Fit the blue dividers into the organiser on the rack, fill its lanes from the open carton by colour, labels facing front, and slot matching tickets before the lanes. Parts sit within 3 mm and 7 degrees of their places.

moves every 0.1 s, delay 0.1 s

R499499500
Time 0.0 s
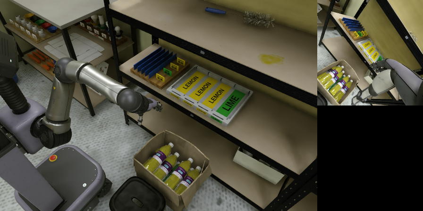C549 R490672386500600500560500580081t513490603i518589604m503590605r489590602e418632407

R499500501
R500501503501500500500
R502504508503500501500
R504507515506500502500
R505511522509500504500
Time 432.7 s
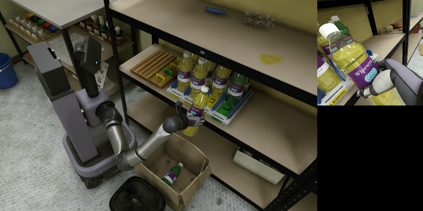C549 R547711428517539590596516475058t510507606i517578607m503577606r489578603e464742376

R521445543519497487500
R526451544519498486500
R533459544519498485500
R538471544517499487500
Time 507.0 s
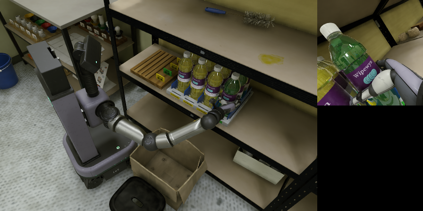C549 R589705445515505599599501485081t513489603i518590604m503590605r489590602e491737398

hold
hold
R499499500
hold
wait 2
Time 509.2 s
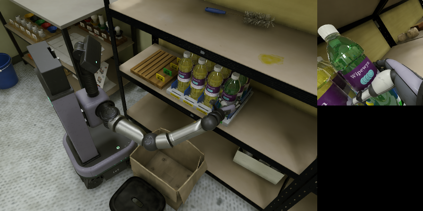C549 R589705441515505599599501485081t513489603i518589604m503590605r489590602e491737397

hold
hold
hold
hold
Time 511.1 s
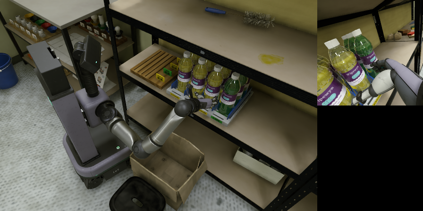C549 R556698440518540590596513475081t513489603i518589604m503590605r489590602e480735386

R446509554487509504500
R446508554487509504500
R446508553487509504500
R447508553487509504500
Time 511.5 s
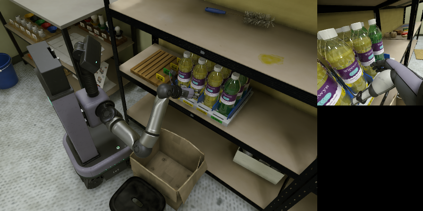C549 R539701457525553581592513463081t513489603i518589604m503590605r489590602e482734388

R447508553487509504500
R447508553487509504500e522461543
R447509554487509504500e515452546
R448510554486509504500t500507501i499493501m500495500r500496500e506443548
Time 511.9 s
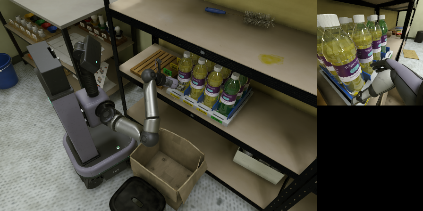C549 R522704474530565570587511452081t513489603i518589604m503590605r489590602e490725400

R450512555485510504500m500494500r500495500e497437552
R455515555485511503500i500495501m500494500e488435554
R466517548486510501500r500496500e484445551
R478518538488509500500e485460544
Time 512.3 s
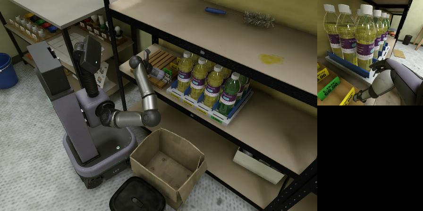C549 R506708491534576555581506442075t513496604i517583605m503584605r490586602e491706416

R489513524e491478529
R495507513496503500500e495489516
hold
hold
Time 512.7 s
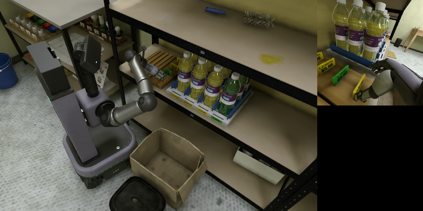C549 R501713500538582544576500435074t513496604i518583605m503583605r490583602e487696427

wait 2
Rm500499500
Rt500498500i498502500m500490500r500494500
Rt500496500i497504500m500466487r500471494
Rt500494499i495505499m501457467r501454474
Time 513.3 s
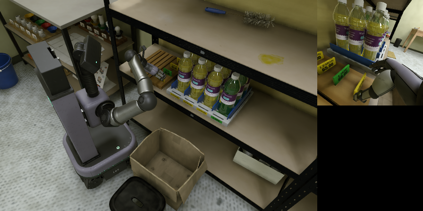C549 R501714501538582544576500435073t512495604i517584605m503577605r490579602e487696428

Rt500495499i496504499m502467461r502459461
Ri498502499m502486471r502479461
hold
Rm500499495r500500491
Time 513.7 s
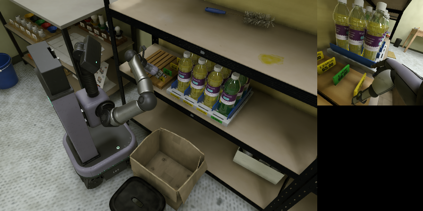C549 R501714501538582544576500435060t512489603i513588604m505537565r491533562e487696428

Rr500500496
R501504502m500500499r500500498
R504513505500499501500e499499499
R505520507e498498498
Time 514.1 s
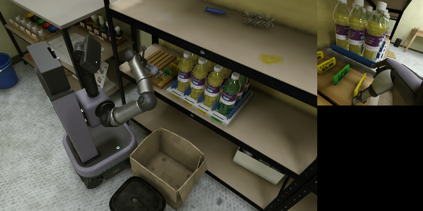C549 R501714501538582544576500435060t512489603i513587604m505536562r492534556e487696428

R505521506e497497498
R503516505e498498499
hold
R500504501
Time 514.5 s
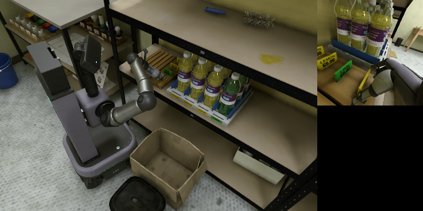C549 R503721503536582544576500436060t512489603i513587604m505537562r492533555e487695427

hold
Rt500508501i500491501
Rt500512501i500488501
Rt500514501i500488500
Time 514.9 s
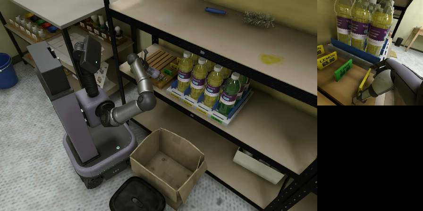C549 R503721503536582544577500436050t513496604i513579607m505537562r492533555e487695427

Rt500503501i500501500
Rt500508501i500497500m500500497r500500498
Rt500508500i500494500
R499493501r500500497e495495499
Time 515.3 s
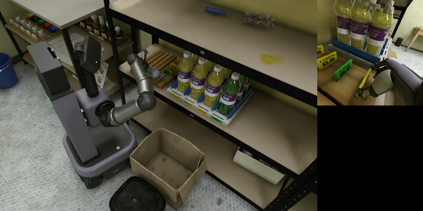C549 R503721503536582544577500436039t512504605i513575606m505537560r492534554e487695427

R500481501m500500497e488488498
R496471496r500500498
R490467487t500506500i500494500m500500497r500500498
R489472472t501506500m500500497r500500498
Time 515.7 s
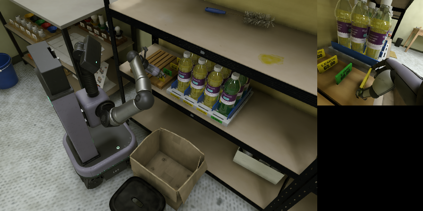C549 R502714501537582544576500436039t512504605i513575606m505537557r492534551e483692426

R495482456
R510492445501500501500t501507500r500501498
R529498444
R543501449501500502500
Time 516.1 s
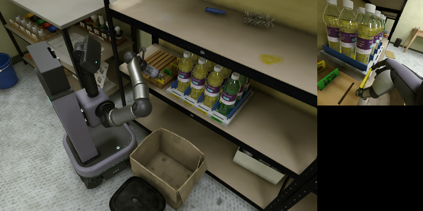C549 R503710486536582545577502436039t513504605i512575606m505537555r492534549e482697412

R551503456501500502500
R551507467t500506500m500501499r500501499
R548513479
R537514491
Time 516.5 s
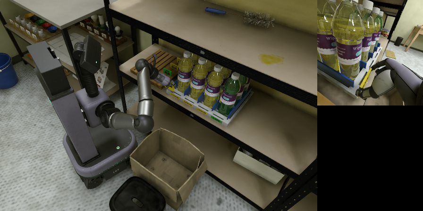C549 R519712474534582546577504436039t513504605i512575606m505537554r492535548e484708402

R523510497
hold
hold
hold
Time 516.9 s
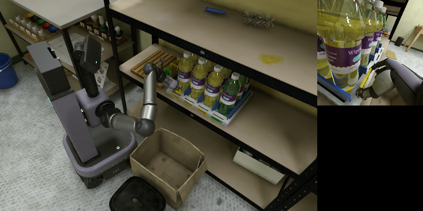C549 R525714473534582546577504436039t513504605i512575606m505538554r492535548e485711401

hold
R499501500501500501500
R499503501502499503500
R499505501
R500505501
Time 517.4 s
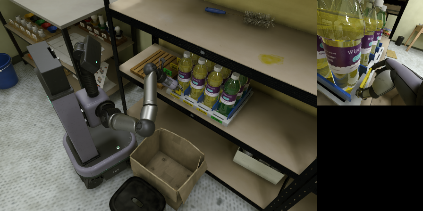C549 R525715473533582547577506436039t513504605i512575606m505538554r492535548e485711401

R500504500
R500503500
R500502499t499506500i501493500
R501501499
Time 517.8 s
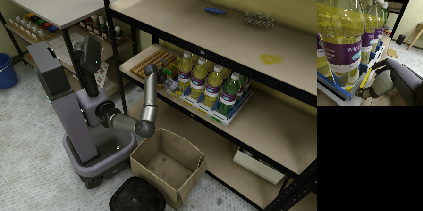C549 R525716473532582547577507437039t513504604i512575606m505538554r492535548e485712400

R501501499
R501501500499500499500
R500502501498500497500
R499503502497500496500
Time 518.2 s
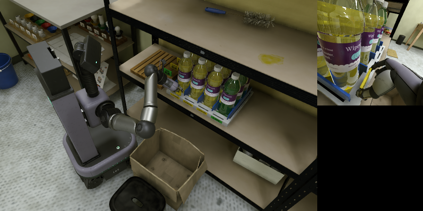C549 R526717473532582547577506437039t512504604i513575605m505538554r492535548e485713400

R498504502497500496500
R497504502497500497500
R498503501
hold
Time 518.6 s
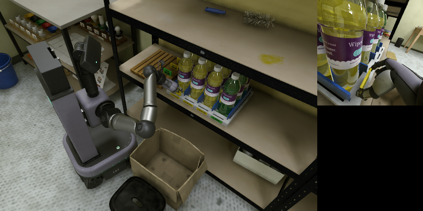C549 R525718473535582545577501436039t512504604i513575605m505538554r492535548e485713400

hold
hold
R500503501499500500500
R500505501498500501500
R500507501497500501500t501507500i500494500
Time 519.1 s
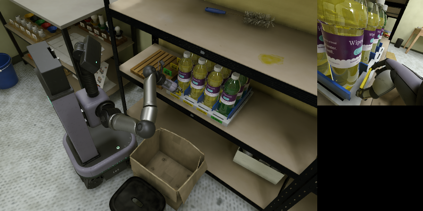C549 R525719473536582544577500436039t512504604i513575605m505538554r492535548e485713400

R500507501497500501500t501505500i500496500
R499506501t500502500i500499500
Rt499499500i500501500
Rt499498500i500502500
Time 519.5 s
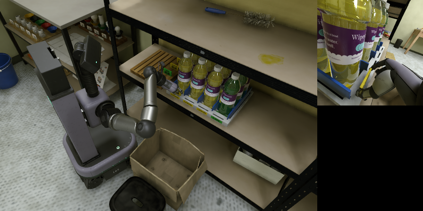C549 R525721473535584542577500436040t512504604i513575605m505538554r492535548e486713400

R500500500t499496500i500503500
Rt500495500i500504500
Rt501493500i500506500m500499504r500499503
Rm500500505r500499505
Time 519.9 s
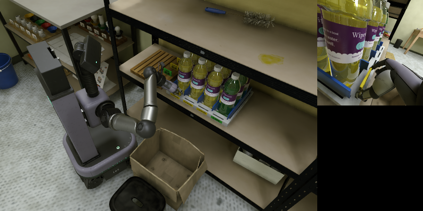C549 R525722473535584541577499436045t511500604i513579605m505538554r492535548e486713400

Rm500500505r500498505
Rm500500504r500499504
R499498500m500499503r500500503
R497491498
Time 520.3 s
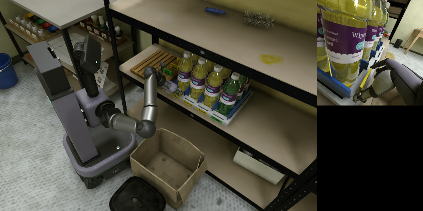C549 R525722473535584541577499436053t512495604i513583605m505537560r492534553e486713400

R493482496
R485474494m500500501
R476471496
R464475507501500499500
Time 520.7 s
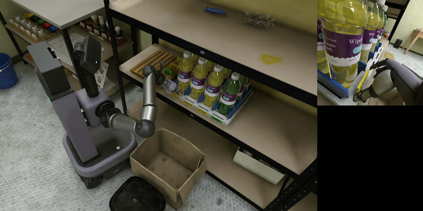C549 R523716472535584541577499436052t512495604i513583605m505536562r492534555e484710400

R455482521
R451489534502501499500e496468527
R453495543501501499500t500501500i500499500
R465499552502501499500
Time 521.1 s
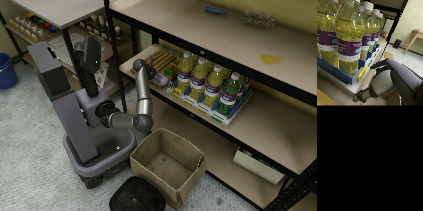C549 R509710478536583542577499436052t512495604i513583605m505536562r492534555e483701407

R480502559
R499505562
R514507562
R525508561
